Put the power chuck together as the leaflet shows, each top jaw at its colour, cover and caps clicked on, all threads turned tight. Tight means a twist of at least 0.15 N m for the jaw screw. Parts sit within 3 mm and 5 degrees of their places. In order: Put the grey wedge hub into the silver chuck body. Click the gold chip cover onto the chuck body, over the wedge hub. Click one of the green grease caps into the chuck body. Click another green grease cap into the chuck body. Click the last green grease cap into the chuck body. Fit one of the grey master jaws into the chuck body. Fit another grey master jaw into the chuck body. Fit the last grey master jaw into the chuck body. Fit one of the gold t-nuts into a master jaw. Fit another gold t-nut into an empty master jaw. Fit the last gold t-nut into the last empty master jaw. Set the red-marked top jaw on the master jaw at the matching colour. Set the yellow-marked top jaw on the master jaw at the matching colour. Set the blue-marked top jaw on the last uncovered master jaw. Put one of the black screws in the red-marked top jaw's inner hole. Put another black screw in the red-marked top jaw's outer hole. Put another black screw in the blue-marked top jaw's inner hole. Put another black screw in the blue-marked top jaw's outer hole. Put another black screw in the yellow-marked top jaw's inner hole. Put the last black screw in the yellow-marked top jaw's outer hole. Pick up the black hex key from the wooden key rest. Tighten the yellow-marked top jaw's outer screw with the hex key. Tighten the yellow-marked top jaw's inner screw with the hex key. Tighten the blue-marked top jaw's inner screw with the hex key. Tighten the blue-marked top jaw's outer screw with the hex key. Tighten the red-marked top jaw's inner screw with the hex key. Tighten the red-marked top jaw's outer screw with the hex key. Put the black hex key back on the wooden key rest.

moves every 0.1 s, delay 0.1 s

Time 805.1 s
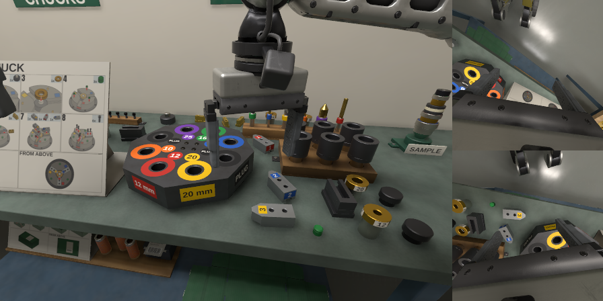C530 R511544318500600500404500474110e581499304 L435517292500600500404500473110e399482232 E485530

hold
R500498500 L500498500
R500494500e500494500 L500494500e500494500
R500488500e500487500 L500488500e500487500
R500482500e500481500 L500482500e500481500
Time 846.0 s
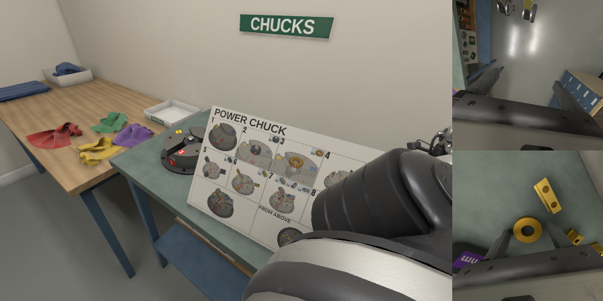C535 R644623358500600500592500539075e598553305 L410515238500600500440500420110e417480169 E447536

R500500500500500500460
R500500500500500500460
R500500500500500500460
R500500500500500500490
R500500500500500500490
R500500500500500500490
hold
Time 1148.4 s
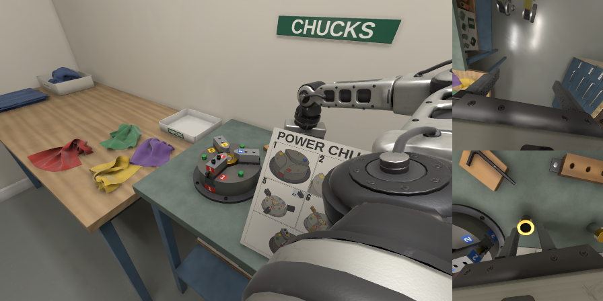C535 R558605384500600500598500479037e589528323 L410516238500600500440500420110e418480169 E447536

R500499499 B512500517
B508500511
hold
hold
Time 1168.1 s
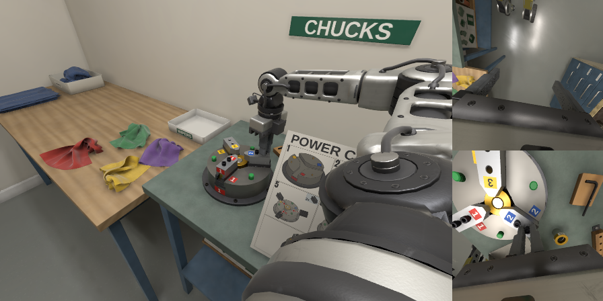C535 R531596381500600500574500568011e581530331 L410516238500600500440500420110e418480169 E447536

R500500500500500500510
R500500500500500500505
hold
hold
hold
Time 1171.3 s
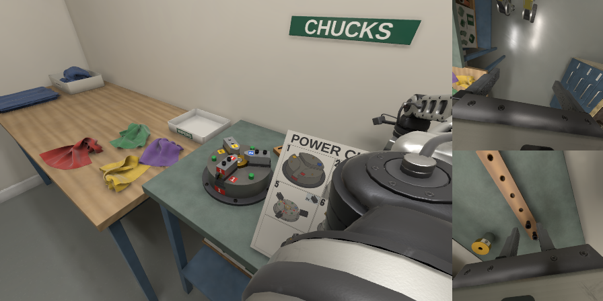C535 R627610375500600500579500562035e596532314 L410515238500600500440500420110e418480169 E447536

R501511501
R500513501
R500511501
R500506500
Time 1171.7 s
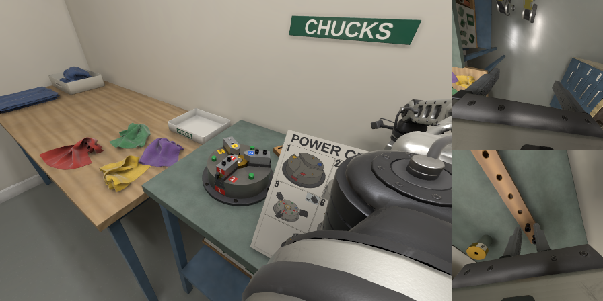C535 R627614375500600500579500562025e595534315 L410515238500600500440500420110e418480169 E447536

R500502500
hold
R500500500500500500475
hold
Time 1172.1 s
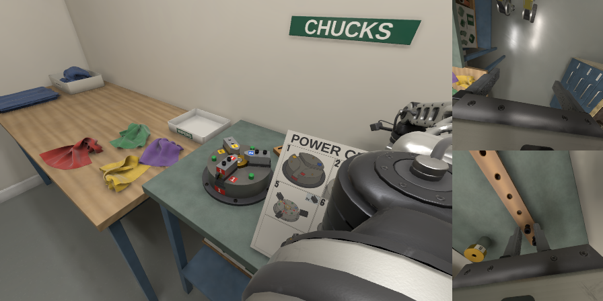C535 R627615375500600500579500562014e595535316 L410515238500600500440500420110e418480169 E447536

hold
hold
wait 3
Re499496504
Re496492506 Le500499500
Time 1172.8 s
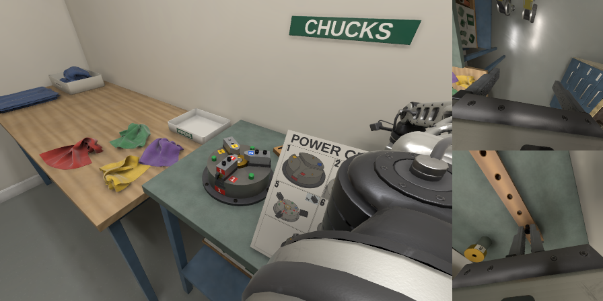C535 R627615375500600500579500562012e595535316 L410515238500600500440500420110e418480169 E447536

Re494490508
Re494491508
hold
hold
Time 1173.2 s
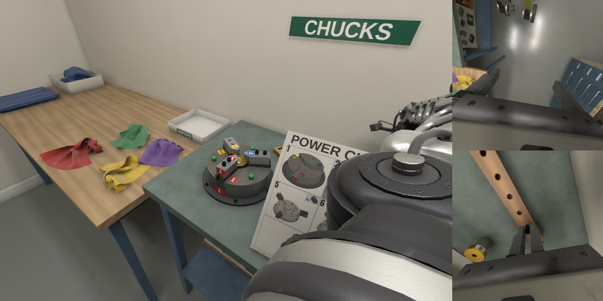C535 R627615375500600500579500562012e593531319 L410516238500600500440500420110e418480169 E447536

hold
R500499500
R500489500
R498478501
R489472512
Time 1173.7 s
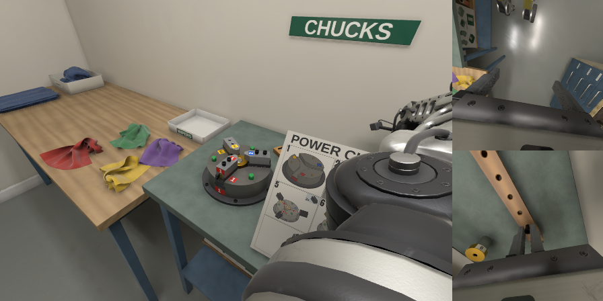C535 R627614375500600500579500562012e593530318 L410516238500600500440500420110e418480169 E447536

R476472524
R463482536500499500500
R454492542
R448495542500498501500
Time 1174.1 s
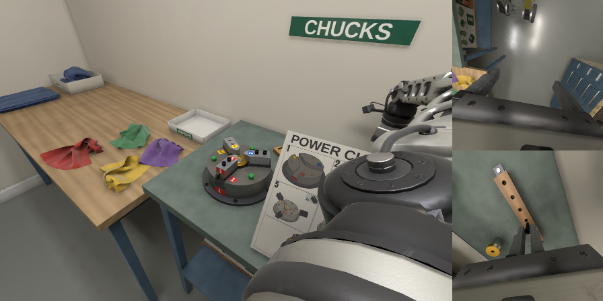C535 R615602387500600500578500563012e587527325 L410516238500600500440500420110e418480169 E447536

R446493537
R445490532500499500500
R442488529500498500500
R439488525
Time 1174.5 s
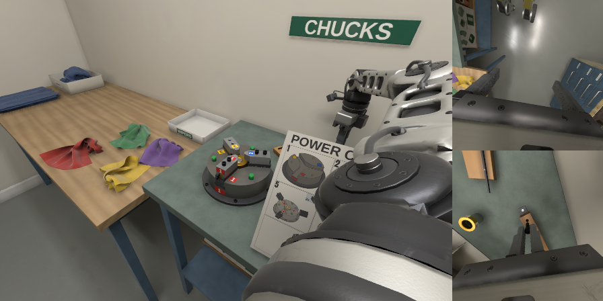C535 R592599402500600499577500564012e578532333 L410516238500600500440500420110e418480169 E447536

R438488520501498500500
R437488515
R436487510500498500500
R435488504
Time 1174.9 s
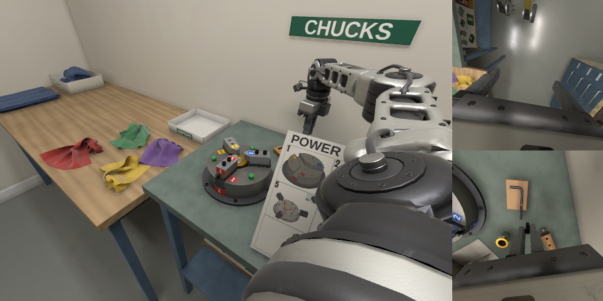C535 R568594409500600500575500566012e573535337 L410516238500600500440500420110e418480169 E447536

R435488499500498501500
R436488493
R436488489500498500500
R437489485
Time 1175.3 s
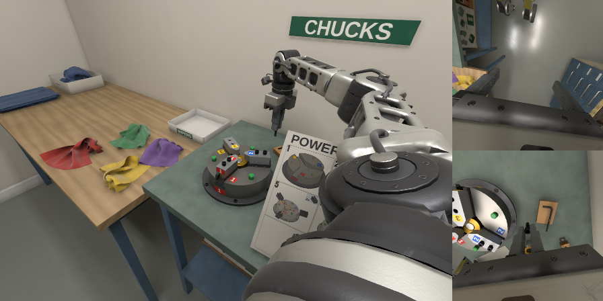C535 R541589409500600500573500568012e566538341 L410516238500600500440500420110e418480169 E447536

R438489482500499500500
R443490478500499501500e484501507
R451493477500498501500e487499505
R469504484
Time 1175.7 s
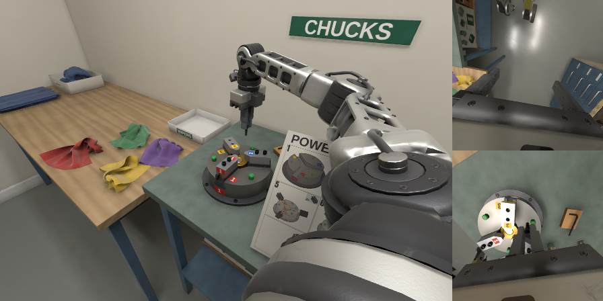C535 R514584401500600500572500569012e558539344 L410516238500600500440500420110e418480169 E447536

R485514492
R496513498
hold
R500500500
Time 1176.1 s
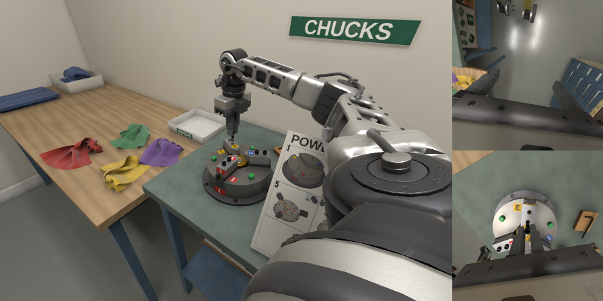C535 R506588396500600500571500570012e556540345 L410516238500600500440500420110e418480169 E447536

hold
hold
hold
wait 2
Re500495501
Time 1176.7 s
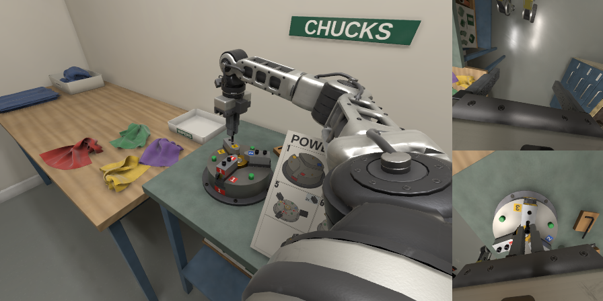C535 R505588396500600500571500570012e556541345 L410516238500600500440500420110e418480169 E447536

Re501490501
Re501490501
Re500490501
Re501491501
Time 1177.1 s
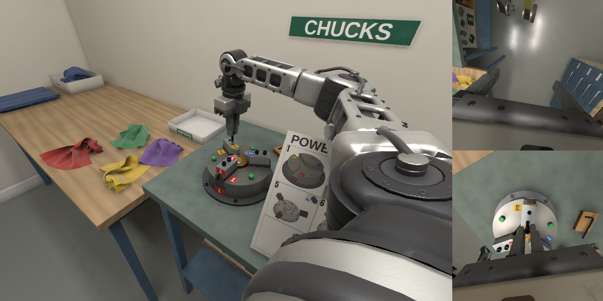C535 R505588396500600500571500570012e556538345 L410516238500600500440500420110e418480169 E447536

Re500488500 Le499499500
R500499500
Re499491500 Le500502500
hold
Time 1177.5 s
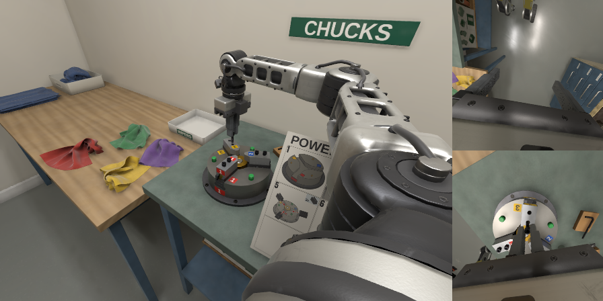C535 R506588396500600500571500570012e556535345 L410516238500600500440500420110e417480169 E447536

Re499490499
Re499488499
hold
Re498491500
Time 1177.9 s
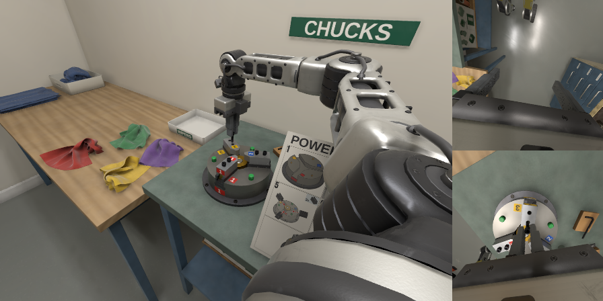C535 R505588396500600500571500570012e556530345 L410516238500600500440500420110e417480169 E447536

hold
hold
hold
hold
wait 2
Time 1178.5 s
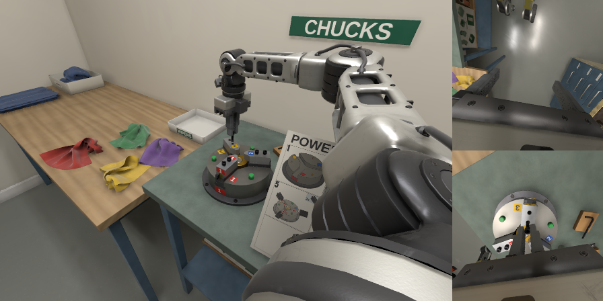C535 R505588396500600500571500570012e556527345 L410516238500600500440500420110e417480169 E447536

hold
R501503500500500499500
R501505500
R501507500
R500506500
R500504500
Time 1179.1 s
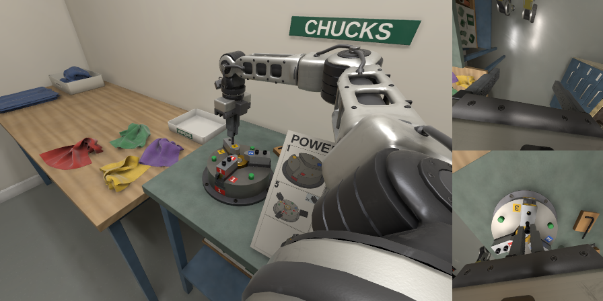C535 R506589396501600500571500570012e556527345 L410516238500600500440500420110e418480169 E447536

hold
hold
hold
R500507500
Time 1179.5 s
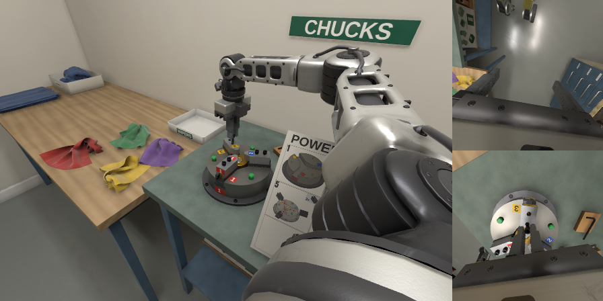C535 R506590396501600500571500570012e555528345 L410516238500600500440500420110e417480169 E447536

R500513500
R500515500
R500511500
R500506500
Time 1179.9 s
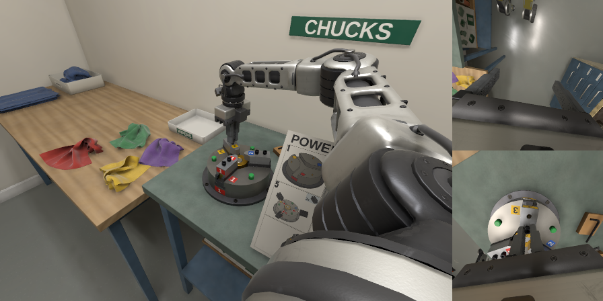C535 R506595396501600500571500570012e555529345 L410516238500600500440500420110e417480169 E447536

hold
hold
hold
R501501500500522500500
R501502500500544500500
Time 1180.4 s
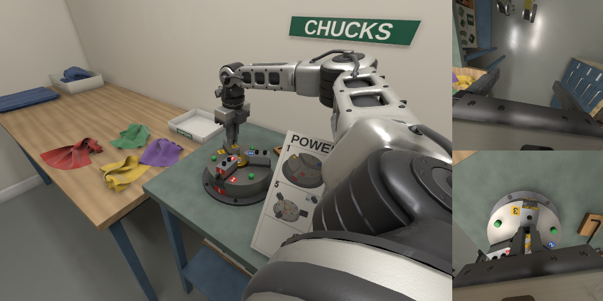C535 R506596396500600500573500568012e555529345 L410516238500600500440500420110e417480169 E447536

R501502500500554500500
R501502500500554500500
R501501500500554500500
R500501500500554500500
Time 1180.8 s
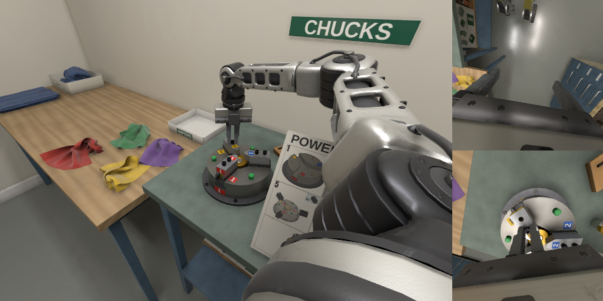C535 R506596396500600500599500487012e555530345 L410516238500600500440500420110e417480169 E447536

R500501500500555500500e499497500
R500501500500551500500
R500501500500532500500
R500501500500512500500
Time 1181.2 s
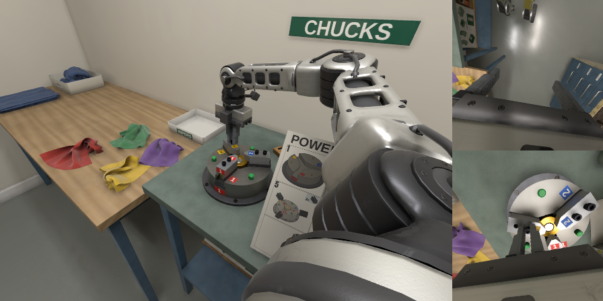C535 R506596396500600500571500430012e555529345 L410516238500600500440500420110e417480169 E447536

hold
hold
R500501500500499500510
R500501500500499500508
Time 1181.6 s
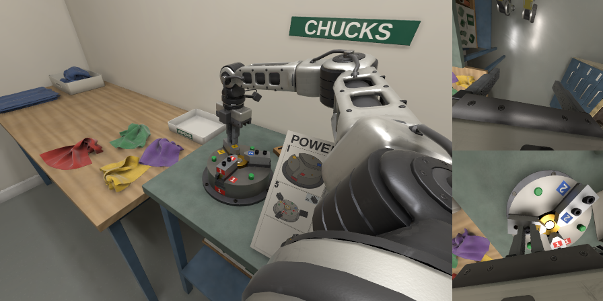C535 R506596396500600500568499426012e555529345 L410516238500600500440500420110e417480169 E447536

hold
hold
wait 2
R500489500
R502479501500499500506
